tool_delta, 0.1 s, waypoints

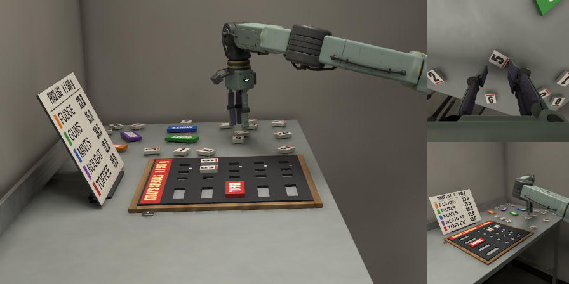R 63 417 2001, 1 100 0, -43 0 90, 42. Base. Camera 485, -1 23 97, 100 4 0

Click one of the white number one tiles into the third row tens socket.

R471553513500501514500
